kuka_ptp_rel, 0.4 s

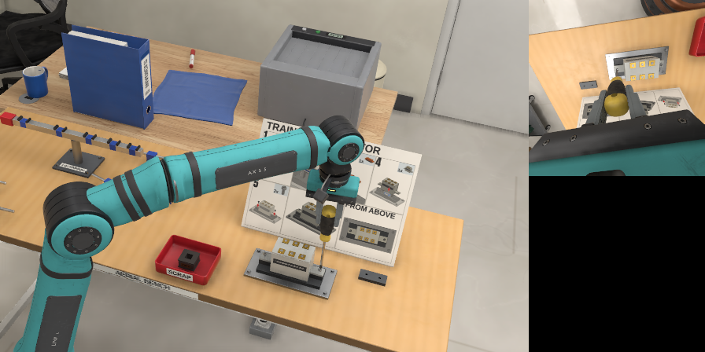R joints 45 11 76 0 93 -57, 558 -502 217, 0 -1 -100, -21 98 -1, 31. Camera -531 -771 1230, 72 29 -63, 41 -91 6

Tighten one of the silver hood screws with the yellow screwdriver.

PTP_REL {A1 -0.07, A2 0.10, A3 -0.07, A4 -0.07, A5 0.04, A6 -47.63}
GRIP(21.6)
